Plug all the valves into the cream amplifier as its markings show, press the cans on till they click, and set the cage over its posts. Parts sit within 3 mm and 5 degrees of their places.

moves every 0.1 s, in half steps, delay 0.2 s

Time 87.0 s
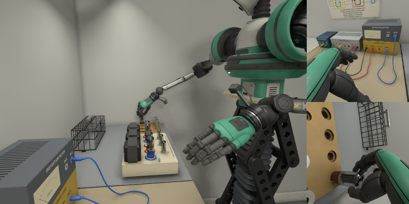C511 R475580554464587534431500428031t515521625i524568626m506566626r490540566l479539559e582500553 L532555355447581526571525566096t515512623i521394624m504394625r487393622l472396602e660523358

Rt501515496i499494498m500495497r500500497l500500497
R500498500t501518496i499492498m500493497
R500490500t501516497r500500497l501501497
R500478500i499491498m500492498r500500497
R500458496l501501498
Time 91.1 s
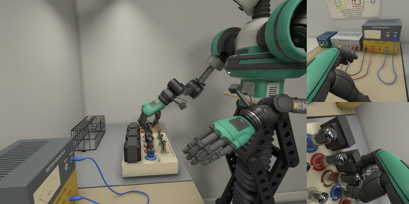C511 R492564439481589541410501457028t516523624i524567626m507565626r490544555l478542551e560529506 L532555355447581526571525566096t515512623i521394624m504394625r487393622l472396602e660523358

R500502500504498500500
R500504500
R500506500
R500506500
R500506500
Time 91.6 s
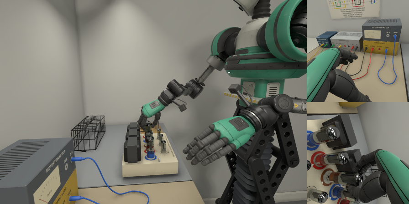C511 R492565439481588544410502456028t516523624i524567626m507565626r490544555l478542551e559529505 L532555355447581526571525566096t515512623i521394624m504394625r487393622l472396602e660523358

R500508500
R500508500
hold
hold
hold
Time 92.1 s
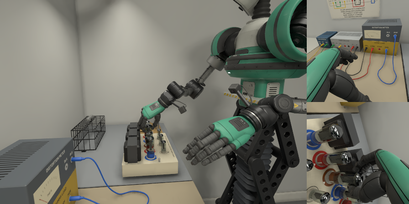C511 R492567439481588544410502456028t516523624i524567626m507565626r490544555l478542551e560529505 L532555355447581526571525566096t515512623i521394624m504394625r487393622l472396602e660523358

R502506501t501508499i499495499m500496499
R502512501t501500500i500499500m500499500
Rt500499500i500501500m500501500
R500504500t500499500i500502500m500502500
Rt499499500i500502500m500503500
Rt499498500i500503500m500503500
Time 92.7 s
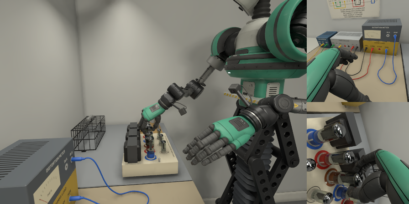C511 R492569439481588544410502456032t516521625i524569626m507566626r490544555l478542551e560530505 L532555355447581526571525566096t515512623i521394624m504394625r487393622l472396602e660523358

Rt499493500i500508500m500511500r500498504l500498503
R500496500l500499503
R502482501t500497499m500507499r500498507l501498506
R502466501m500502499r500500504l501500504
R501456503t500501500i499500500r500500504l500500503
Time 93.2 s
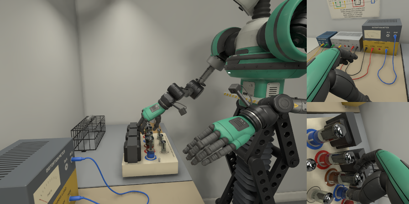C511 R492568439481588544410502456048t515515624i524577626m507578626r490541560l478540554e560530505 L532555355447581526571525566096t515512623i521394624m504394625r487393622l472396602e660523358

R503456503l500500502
R511464509r500500502e493492512
R522474515
R528486522r500499501l500500501
R530494521
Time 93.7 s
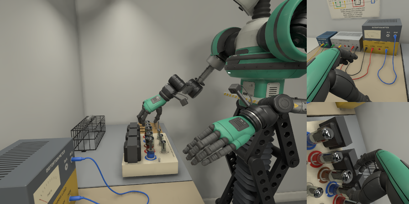C511 R494559440481588544410502456047t515516624i523577626m507578625r490541565l478540558e559528506 L532555355447581526571525566096t515512623i521394624m504394625r487393622l472396602e660523358

R522504515r500499501l501499501
R510510506
R502518501
R501524498
R501526498
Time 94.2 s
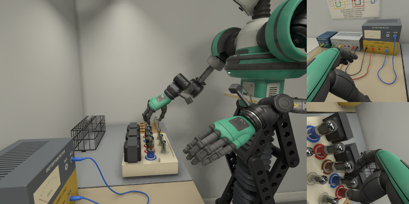C511 R499560444480588544410502456047t515516624i523577626m507578625r490540566l479539560e561529511 L532555355447581526571525566096t515512623i521394624m504394625r487393622l472396602e660523358

R502532501i502502500
Ri502503500
Ri503504501
Ri504504501
R500526504i505505502
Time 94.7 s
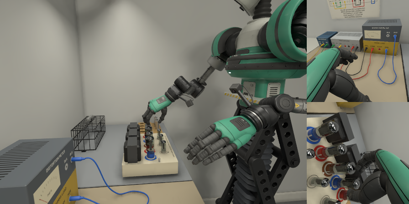C511 R499561443478588542410499456046t515516624i521575624m507578625r490540566l479539560e562529511 L533555355447581526571525566096t515512623i521394624m504394625r487393622l472396602e660523358

hold
R502520505t500497500i505510502m500503500
R502510505i506511502
R500488511i507511501
R498462521504502495500i507511501
R497448544503506497500i503506500
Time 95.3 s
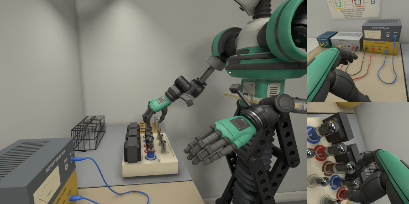C511 R499560443479588543410500456051t515513624i523578626m507581625r490540566l479539560e562529512 L532555355447581526571525566096t515512623i521394624m504394625r487393622l472396602e660523358

R502458576503510499500i497497499e508476555
R504480601500512500500i496494499e522472578
R504496612500512500500i497495500
R504508612500512500500
R503512609502512501500i499499500
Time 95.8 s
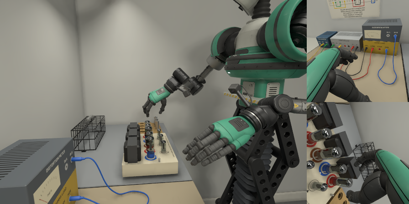C511 R500552460483588545407501462054t515513624i525582625m507581625r490540566l479539560e566523526 L532555354447581527571525566096t515512623i521394624m504394625r487393622l472396602e660523358

R504516607502512501500
R504520607502512501500
R504524607502512501500
R504528607502512501500e538432561
R505532605500514500500e534428555
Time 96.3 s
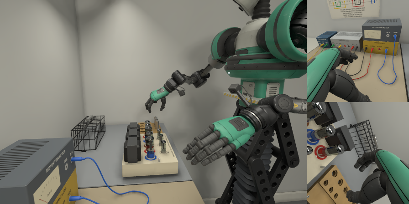C511 R501556488487587547404501472053t515513624i524581625m507581625r490540566l479539560e578511545 L532555355447581526571525566096t515512623i521394624m504394625r487393622l472396602e660523358

R503534605500514500500
R504538601500512500500
R505544599502512501500
R504552592502512501500
R503562579502512501500
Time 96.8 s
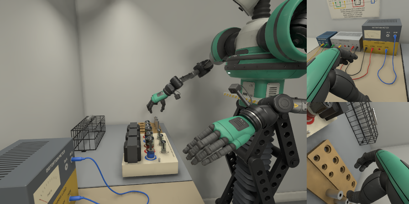C511 R502563512491587548402500481053t515513624i524581625m507581625r490540566l479539560e585497555 L532555355447581526571525566096t515512623i521394624m504394625r487393622l472396602e660523358

R503560555500508500500
R504546528
R501526507
hold
hold
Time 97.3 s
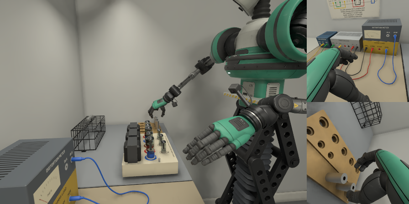C511 R503577529495587549401500489053t515513624i524581625m507581625r490540566l479539560e588495556 L532555355447581526571525566096t515512623i521394624m504394625r487393622l472396602e660523358

R500498500
hold
R499502502t500503500i500497500m500497500
R499512502t500505500i500495500m500495500
R500524500i500495500m500495500
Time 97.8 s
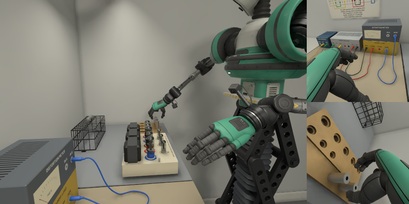C511 R503578529494587549401500489052t515513624i524580625m507580625r490540566l479539560e588495556 L532555355447581526571525566096t515512623i521394624m504394625r487393622l472396602e660523358

R502534501t500504500i500495500m500495500
R502536501t500504500i500495500m500495500
R500530500t500504500i500495500m500495500
R500522500t500504500i500495500m500495500
R500512500t500504500i500495500m500495500
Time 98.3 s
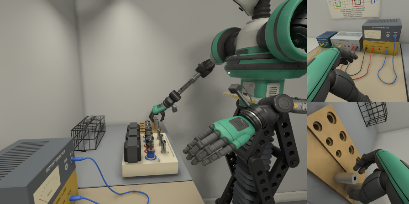C511 R503585529495587550401500489037t515520625i524572625m507572625r490540566l479539560e588500554 L532555355447581526571525566096t515512623i521394624m504394625r487393622l472396602e660523358

Rt500505500i500495500m500495500
Rt500505500i500495500m500495500
Rt500505500i500495500m500495500
Rt500505500i500495500m500495500
Rt499500500i500499500m500495500
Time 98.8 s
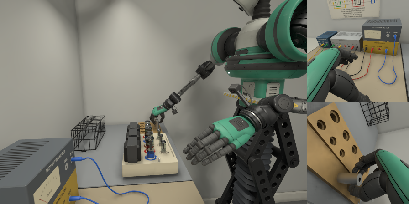C511 R503587529494587549401500489023t515526625i524565626m507564625r490540566l479539560e588502554 L532555355447581526571525566096t515512623i521394624m504394625r487393622l472396602e660523358

Rt500507498i499497499m500498499
R500500500t501513497i499494498m499496498r500500497l500500498
Rt501516495i499493497m499496497
R500498500t501512497i499494498r500500497l501500497
R500490500m500496498r500500497
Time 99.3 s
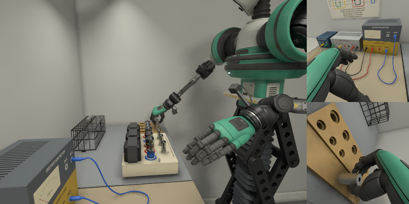C511 R503587529494587549401500489020t515528624i524564626m506562625r490540564l479539558e588502554 L532555355447581526571525566096t515512623i521394624m504394625r487393622l472396602e660523358

R500480500i499493498l501501497
R500460496500496500500t501510498r500500497
R501442487500490500500
R502434464500478500500r499500497l500500498
R504436441499468497500
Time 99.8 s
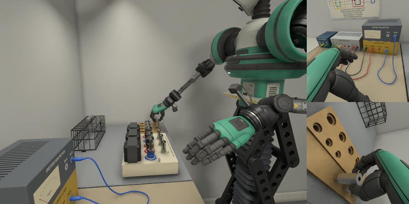C511 R503580528493587549401500486020t515528624i524564625m506562625r491540560l480540554e588496556 L532555355447581526571525566096t515512623i521394624m504394625r487393622l472396602e660523358

R506444422497462497500t501511497i499492498r500501498l500500498
R504452415496462498500t501513496m500495498l500501499
R506460412496462498500t501514496i499491498l500501499
R504464411496462498500t501515496i498490497m500494498r499501499
R504468409496462498500l500501499
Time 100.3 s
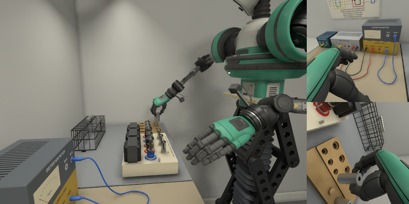C511 R504566509480588544410501457020t515529624i524564626m506562625r491541557l479541552e587489558 L532555355447581526571525566096t515512623i521394624m504394625r487393622l472396602e660523358

R504470409498462499500r500501499
R505474407498462499500r500502499
R505476407496462498500
R505478407496462498500
R505480407496462498500
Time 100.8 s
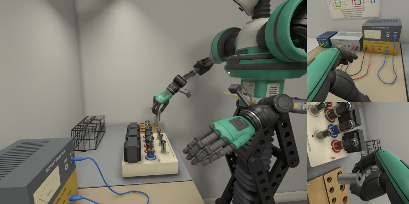C511 R505560486468589534429501429019t515528624i524564626m506562625r490543556l478542551e584497555 L532555355447581526571525566096t515512623i521394624m504394625r487393622l472396602e660523358

R504484405496462498500
R504490409496464498500
R502504425498470499500
R502518447498478499500
R501522470498488499500
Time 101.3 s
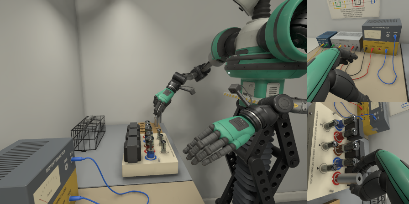C511 R505557463461590521454501411019t515528624i524564626m506562625r490543556l478542551e576508547 L532555355447581526571525566096t515512623i521394624m504394625r487393622l472396602e660523358

R502516490
R500508500
R501504503t503515496e498492504
hold
hold
